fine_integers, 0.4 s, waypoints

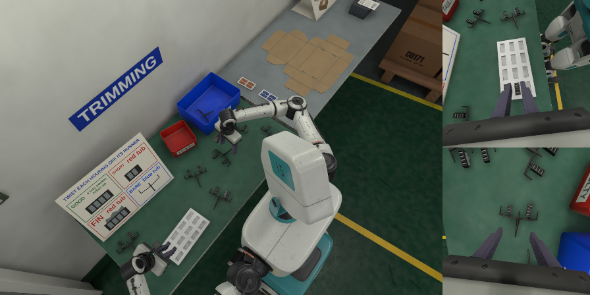R 474 -205 852, 0 0 -100, 99 -12 0, 72. L 359 326 876, 3 -47 -88, -100 -7 0, 23. Base. Camera 22 319 2141, 33 -34 -88, -77 -63 -4
47381,-20509,85183,23467,20844,3,7166,35870,32595,87635,20180,-18896,5023,2280,0,0,0

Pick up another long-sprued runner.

47484,-20336,81356,23475,20858,-5,7166,35890,32597,87665,20180,-18894,5029,2280,0,1,-3
